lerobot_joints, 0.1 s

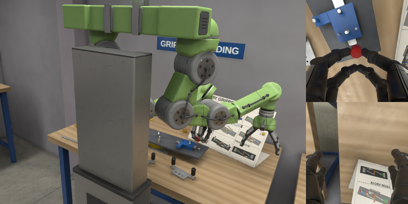R joints 31 -26 92 40 129 136 3, 425 -402 1010, 0 0 -100, -9 100 0, 126, tips 18 -74 147, 18 74 147, -18 74 147, -18 -74 147. L joints -44 5 47 58 124 142 -30, 416 -128 966, 0 1 -100, 94 -33 0, 17, tips 18 15 147, 18 -18 146, -18 -5 146, -18 7 146. Torso joints 808. Base. Camera -681 -517 1534, 80 50 -32, 54 -84 4
{"right_j1.pos": 30.6, "right_j2.pos": -25.7, "right_j3.pos": 92.2, "right_j4.pos": 40.2, "right_j5.pos": 129.1, "right_j6.pos": 135.8, "right_j7.pos": 3.4, "right_grip.pos": 100, "right_thumb_x.pos": 18.4, "right_thumb_y.pos": -73.8, "right_thumb_z.pos": 146.7, "right_index_x.pos": 18.4, "right_index_y.pos": 73.7, "right_index_z.pos": 146.7, "right_middle_x.pos": -18.4, "right_middle_y.pos": 73.7, "right_middle_z.pos": 146.7, "right_ring_x.pos": -18.4, "right_ring_y.pos": -73.7, "right_ring_z.pos": 146.7, "left_j1.pos": -44.3, "left_j2.pos": 4.7, "left_j3.pos": 46.6, "left_j4.pos": 58.4, "left_j5.pos": 124.1, "left_j6.pos": 142.0, "left_j7.pos": -30.4, "left_grip.pos": 13, "left_thumb_x.pos": 18.1, "left_thumb_y.pos": 14.5, "left_thumb_z.pos": 146.5, "left_index_x.pos": 18.4, "left_index_y.pos": -18.3, "left_index_z.pos": 146.3, "left_middle_x.pos": -18.4, "left_middle_y.pos": -4.5, "left_middle_z.pos": 146.0, "left_ring_x.pos": -18.4, "left_ring_y.pos": 7.2, "left_ring_z.pos": 145.7, "t1.pos": 808.3, "forward.pos": 0.0, "left.pos": 0.0, "turn_left.pos": 0.0}

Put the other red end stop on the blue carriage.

{"right_j1.pos": 30.5, "right_j2.pos": -25.7, "right_j3.pos": 92.2, "right_j4.pos": 40.2, "right_j5.pos": 129.1, "right_j6.pos": 135.8, "right_j7.pos": 3.5, "right_grip.pos": 100, "right_thumb_x.pos": 18.4, "right_thumb_y.pos": -73.8, "right_thumb_z.pos": 146.7, "right_index_x.pos": 18.4, "right_index_y.pos": 73.6, "right_index_z.pos": 146.7, "right_middle_x.pos": -18.4, "right_middle_y.pos": 73.6, "right_middle_z.pos": 146.7, "right_ring_x.pos": -18.4, "right_ring_y.pos": -73.6, "right_ring_z.pos": 146.7, "left_j1.pos": -46.1, "left_j2.pos": 6.2, "left_j3.pos": 42.2, "left_j4.pos": 60.1, "left_j5.pos": 126.7, "left_j6.pos": 138.9, "left_j7.pos": -22.7, "left_grip.pos": 2, "left_thumb_x.pos": 18.1, "left_thumb_y.pos": 8.6, "left_thumb_z.pos": 143.5, "left_index_x.pos": 18.4, "left_index_y.pos": -8.7, "left_index_z.pos": 142.8, "left_middle_x.pos": -18.4, "left_middle_y.pos": 5.1, "left_middle_z.pos": 142.1, "left_ring_x.pos": -18.4, "left_ring_y.pos": -1.4, "left_ring_z.pos": 141.2, "t1.pos": 808.3, "forward.pos": 0.0, "left.pos": -0.1, "turn_left.pos": 0.0}
